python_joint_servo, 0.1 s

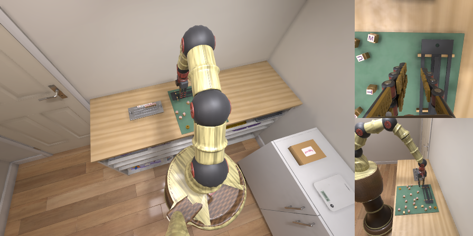R joints 31 38 28 82 1 32 -104, 567 -320 100, 1 1 -100, 95 -32 1, 28. Torso joints 402. Base. Camera 31 146 1016, 38 -30 -88, -62 -79 0
arm.servo_j([0.544, 0.657, 0.485, 1.427, 0.024, 0.559, -1.813])
arm.gripper.move(0.028)
torso.move(0.402)
base.move(0.000, 0.000, 0.000)

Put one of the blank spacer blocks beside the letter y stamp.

arm.servo_j([0.652, 0.679, 0.473, 1.395, 0.011, 0.582, -1.918])
